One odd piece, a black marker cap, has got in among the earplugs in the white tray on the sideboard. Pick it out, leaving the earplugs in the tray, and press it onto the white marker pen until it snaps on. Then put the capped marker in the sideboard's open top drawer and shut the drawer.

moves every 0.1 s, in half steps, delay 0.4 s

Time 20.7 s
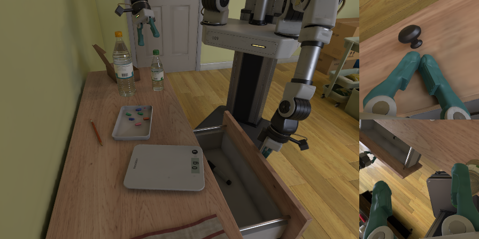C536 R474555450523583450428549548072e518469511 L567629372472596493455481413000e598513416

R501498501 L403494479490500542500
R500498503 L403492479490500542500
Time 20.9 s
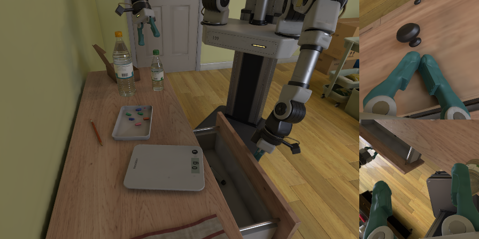C536 R474555450523583450428549548072e518469511 L558629370462592491458474413000e599516415

L409492479489500538500
L416494481489500535500
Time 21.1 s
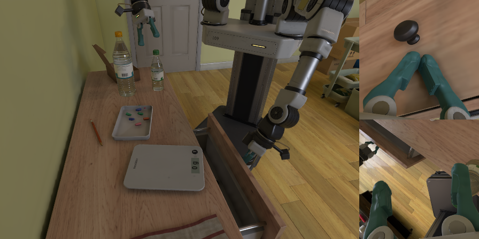C536 R474555450523583450428549549072e518469511 L548629368450586488461466414000e603521413

L433494484492500524500
L452496490497498514500
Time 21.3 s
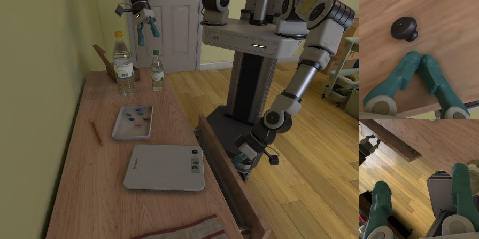C536 R474555449523583450428549549072e518469511 L539629366438577486467458416000e606529412

L465496495
L472498496
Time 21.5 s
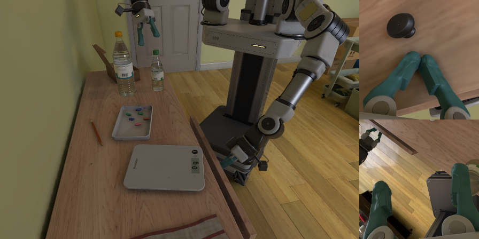C536 R474555450523583450428549549072e518469511 L530629364429568484472451417000e607537412

L475498496
L477498497
